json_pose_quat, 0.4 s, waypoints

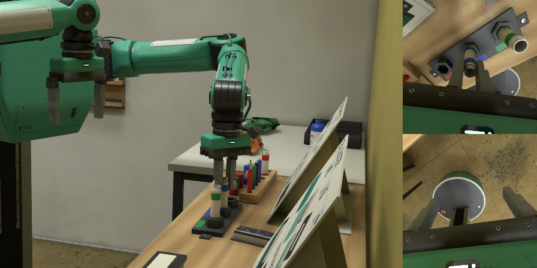R 458 -202 255, 0 0 -100, 0 -100 0, 110. L 652 71 87, 0 1 -100, -39 -92 0, 19. Base. Camera 1360 -1026 453, -57 80 -19, 81 58 4
{"right": {"position": [0.458, -0.202, 0.255], "rotation": [0.000, -1.000, 0.000, 0.001], "gripper": 0.110}, "left": {"position": [0.652, 0.071, 0.087], "rotation": [0.002, -0.980, 0.199, 0.003], "gripper": 0.019}, "base": [0.000, 0.000, 0.000]}

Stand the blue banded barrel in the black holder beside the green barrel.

{"right": {"position": [0.459, -0.202, 0.255]}, "left": {"position": [0.652, 0.071, 0.086], "gripper": 0.031}}
